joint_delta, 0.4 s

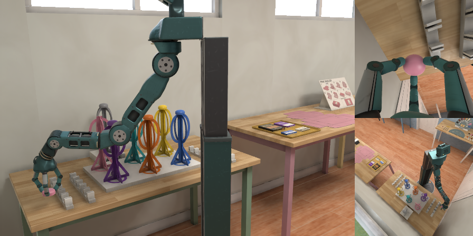R joints -4 29 65 -14 -57 -157, 605 18 807, 0 0 -100, -97 25 0, 46, tips 0 -30 152, 28 16 152, -28 16 152. Torso joints 702. Base. Camera 26 1343 1416, 1 -98 -22, -100 0 -2

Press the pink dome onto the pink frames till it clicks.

R595496649481341509485t500513496i481490493m519490492
